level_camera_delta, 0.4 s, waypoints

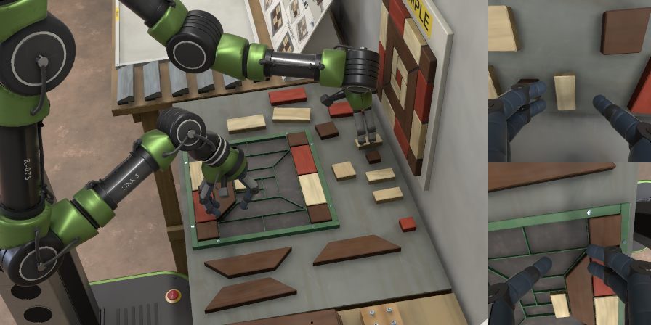R -110 1043 958, 0 100 0, -100 0 -9, 40, tips 0 -29 145, 12 28 146, -12 28 146. L 194 1059 1192, 13 99 2, -10 0 99, 53, tips 0 36 145, 12 -34 146, -12 -34 147. Base. Camera 1107, -5 69 72, 100 8 0

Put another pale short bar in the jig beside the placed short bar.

R500500500500500500499t500500500i500500500m500500500 L502505496500489500491t500496500i500505500m500505500 B500500500
